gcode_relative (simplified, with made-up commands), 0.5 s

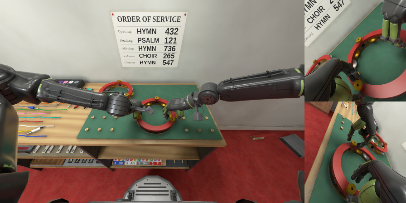R 412 -103 76, 1 0 -100, 40 92 0, 34, tips 15 22 124, 24 71 125, 7 71 125, -10 40 66, -21 39 60. L 422 76 76, -1 0 -100, -98 19 0, 34, tips 15 -22 124, 24 -71 126, 7 -72 125, -10 -41 65, -22 -40 59. Base. Head 0 46. Camera 103 1 517, 70 0 -72, 0 -100 0

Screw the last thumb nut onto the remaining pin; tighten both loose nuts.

T1 G91 G1 X0.7 Y-2.0 Z-0.2 A-0.7 B-0.7 C36.8 S34.0
T2 G91 G1 X0.0 Y-0.6 Z-0.3 A0.3 B-0.3 C38.0 S34.2
